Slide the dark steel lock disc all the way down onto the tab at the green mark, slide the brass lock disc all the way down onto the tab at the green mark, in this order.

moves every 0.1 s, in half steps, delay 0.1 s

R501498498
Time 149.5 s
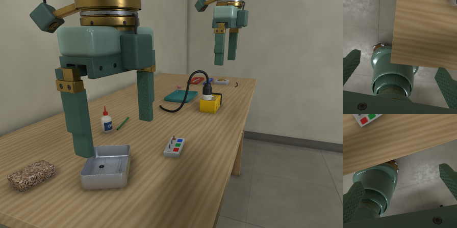C520 R537517408500600501547499588110e609461400 L483530319499600500546501589110e472479249

R503498500
R505498503500502500500 L501498498
R512500511500506503500
R519500518501508506500
R526500525501510506500e532510500
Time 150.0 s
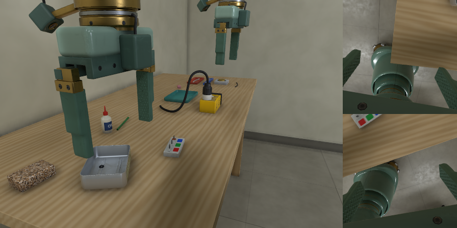C520 R539517410498600501550500587110e612463401 L483530319499600500546501589110e472479249

R533500533501514506500e536510498
R538504536500518507500e543518501
R543510537499518509500e549526503
R545516536496518509500e551534504
R546522535496520509500
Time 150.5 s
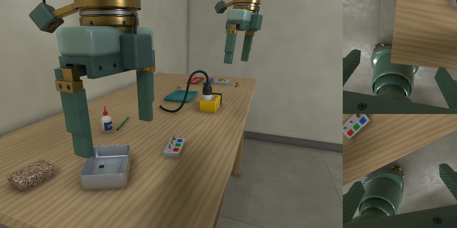C520 R548519419491600500561505579110e622467401 L483530319499600500546501589110e472479248

R544530531493520510500
R539538527493516510500
R531546522490514510500
R521554512489512509500e534568514
R508558503489508509500e523576519
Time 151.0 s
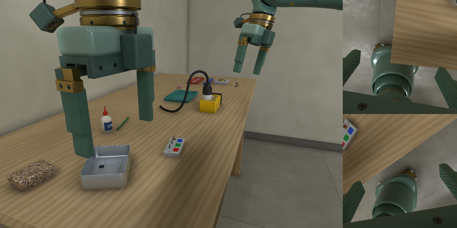C520 R558530426481598494572518567110e636481404 L483530319499600500546501589110e472479249

R492560494489504509500e512576521
R478560487489500509500e498574523
R464556478492496509500e487574525
R453550470493490507500e473568528
R443542463497486505500e459554530
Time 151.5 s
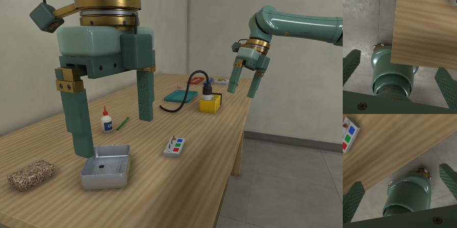C520 R553546423472595485570531564110e637502410 L483530319499600500546501589110e472479249

R436536458499484504500e452542527
R436526455502482504500e447536527
R436518455506482502500e440528527
R438510457510480502500e438514523
R444504458513480502500e440494519
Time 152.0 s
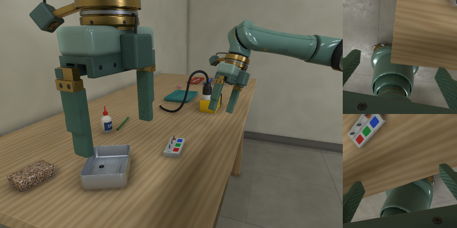C520 R533554410473595482556530577110e620514418 L483530319499600500546501589110e472479249

R450500463517482500500e445480516
R456494469518482498500e448472512
R464492475518484498500e448470508
R469490481520486499500e458470505
R475490487520488499500e464470502
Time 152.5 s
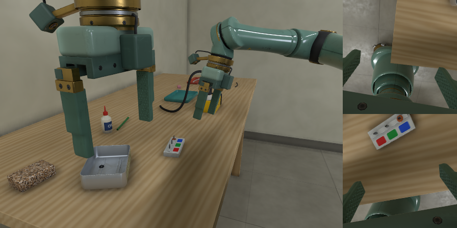C520 R522553403476597493544517588110e608509421 L483530319499600499546501589110e472479249

R480488491520490499500e468468500
R485488494517492500500e477470498
R488490499516494499500e480470498
R493490500513496499500e482474497
R494492501510498500500e491484496
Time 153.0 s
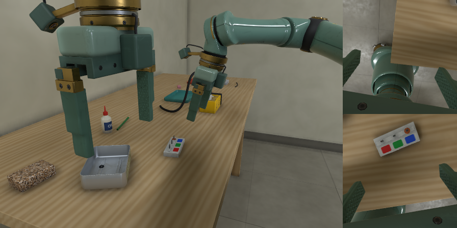C520 R517551401477597508536501593110e599500420 L483530319499600499546501589110e472479249

R497494500507498500500e492490497
hold
hold
hold
R500508500e495518504 L500508500e503496500
R498526499e492548509 L499526502e504496501
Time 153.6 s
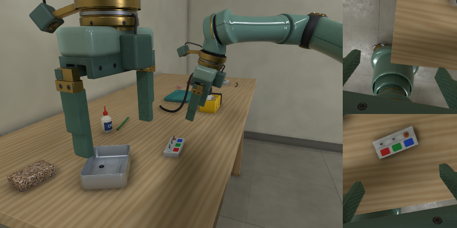C520 R517550402477597512535497594110e598498420 L483530319499600499546501589110e472479249

R499542502500500497500e489568512 L499542502498500499500e502506501
R499548502e491574513 L499546502e499514502
R500544500e492572511 L501542498e497518500
R503530500e495564511 L502530497e498514499
R504512498500500503500e497548508 L504514498502500501500e502504497
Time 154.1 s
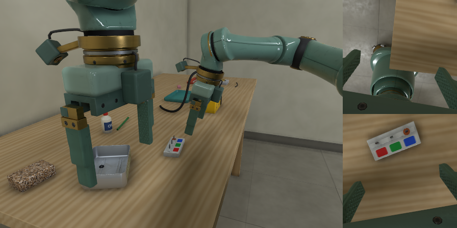C520 R516561402478597511535497594110e595515423 L483541320500600499546501589110e472482249

Re498524503 L504502498e505496496
L504496498
hold
hold
R497500498501500498460
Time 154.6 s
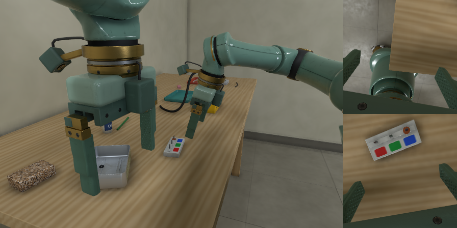C520 R517562402477597512535497594110e595521424 L483542319499600500546501589110e472482249

R480500491500496497460
R455500484497494493460
R433502478496494492460
R417502472497494493460
R412502468497494493488
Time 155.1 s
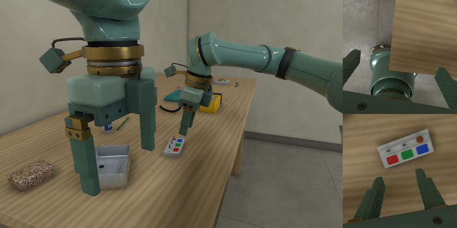C520 R507563398481598509532497595032e583520423 L483542319499600500546501589110e472482249

R410502469497494493500
R408502468497494493500
R408502468497494493500
R407502469497494493500
R408502470497492493500
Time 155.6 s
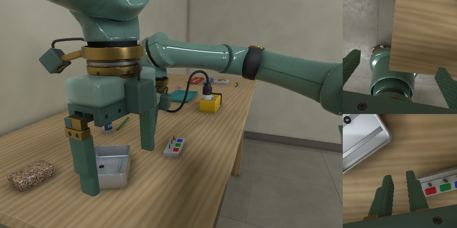C520 R483564390489599505526498596020e556518414 L483542319499600500546501589110e472482249

R413502471498492496500
R419500473498494496500
R429500475499494494500
R443502480499494494500
R465506488496494495500
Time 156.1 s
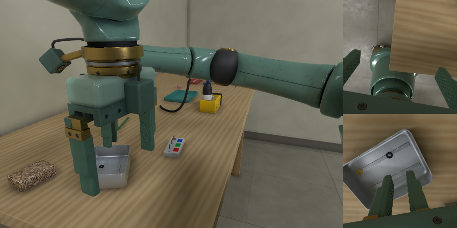C520 R460565382496600502520499598020e533519396 L483542319499600499546501589110e472482249

R483510493498494496500
R494508498500496497500
hold
hold
hold
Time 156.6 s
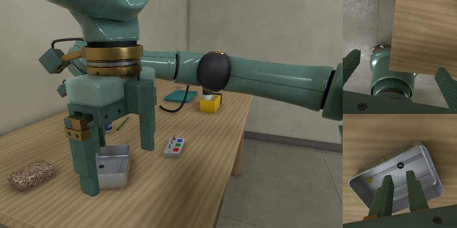C520 R455567380501600500516500599020e526520387 L483542319499600500546501589110e472482249

hold
hold
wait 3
R503514500
R503532500
R503538500499502502500
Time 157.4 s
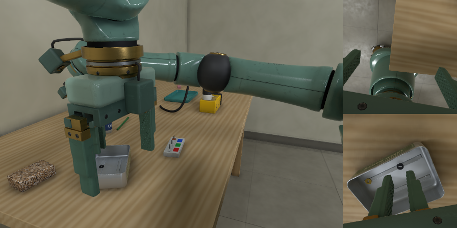C520 R455569380501600500516500599020e527520388 L483542319499600500546501589110e472482249

R502536501
R501528498500502500500
R501520498
hold
hold
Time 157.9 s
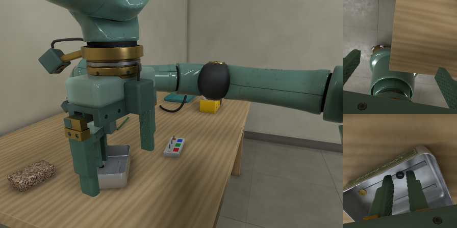C520 R455577380500600500517500599020e527525389 L483542319499600500546501589110e472482249

hold
R500502500
R500506500
R500508500
R501510498
R501510498
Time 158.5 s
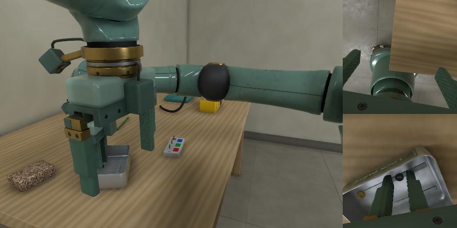C520 R455578380500600500517500599020e527526389 L483542319499600500546501589110e472482249

R501508498
R500506500
R500498500
hold
hold
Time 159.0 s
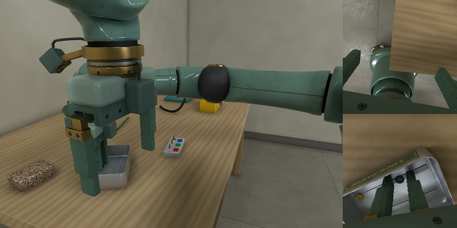C520 R455580380500600500517500599020e527527388 L483542319499600500546501589110e472482249

R503498500
hold
hold
hold
R501500498502502501489
hold
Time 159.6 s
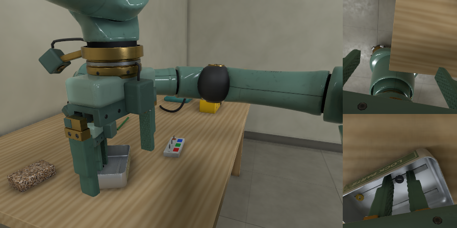C520 R455580380500600500517500599020e527527389 L483542319499600500546501589110e472482249

R501500498500500500500
hold
R500498500
R500486500500500500497
R502470501500500500494
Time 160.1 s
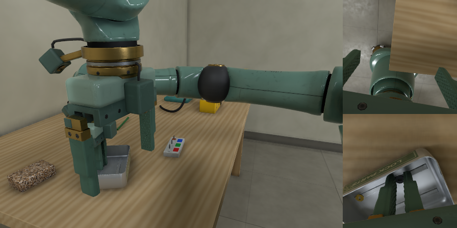C520 R455580380500600500518500598012e527527389 L483542319499600500546501589110e472482249

R503448500
R503436500
R501454498
hold
hold
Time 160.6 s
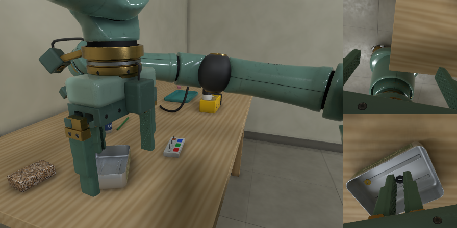C520 R455568380500600500518500598012e527521388 L483542319499600500546501589110e472482249

hold
R522498510499496502500
R544498524499494502500
R564498537500494500500
R578500542500494497500
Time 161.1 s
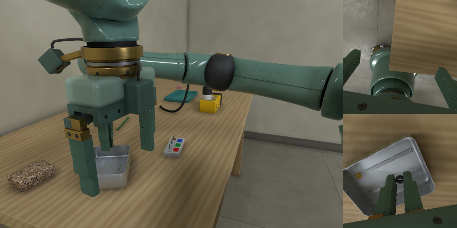C520 R461568384499600500515500599012e531521394 L483542320499600500546501589110e472482249

R585500547500494497500
R586500548498494499500
R586500548498494499500
R585500547500494497500
R581500544500494497500
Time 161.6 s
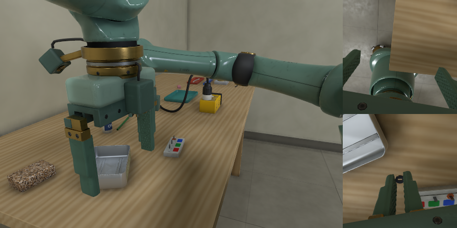C520 R483568397499600500509500600012e552522412 L483542319499600500546501589110e472482249

R575500543500494497500
R563504536500494500500
R549508527500494500500
R529514515501494498500
R511518505501494498500
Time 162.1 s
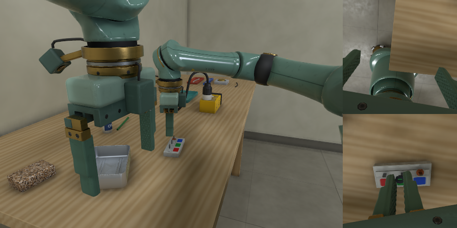C520 R500569407499600500503500600012e570524421 L483542320499600500546501589110e472482249

R504514501
hold
hold
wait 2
R500500500
R500506500
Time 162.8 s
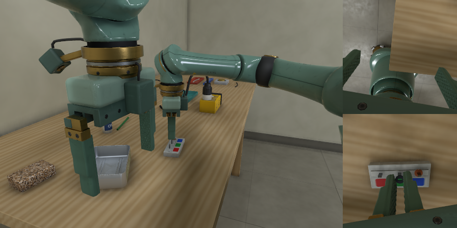C520 R500572407500600500501500600012e571525421 L483542319499600500546501589110e472482249

R501508498
R501506498
R501504498
R501504498
R500506500
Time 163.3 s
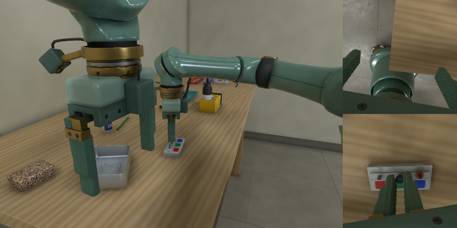C520 R500574407500600500502500600012e571526421 L483542319499600500546501589110e472482249

R500508500
R501508498
R501508498
R500506500
R500506500
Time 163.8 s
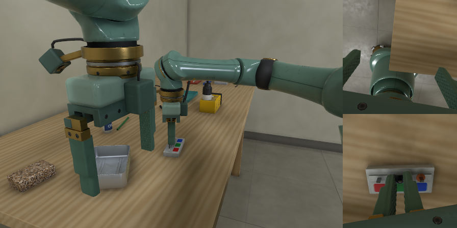C520 R500576407500600500501500600012e571528421 L483542319499600500546501589110e472482249

R501506498
R501508498
R501510498
hold
R500500500
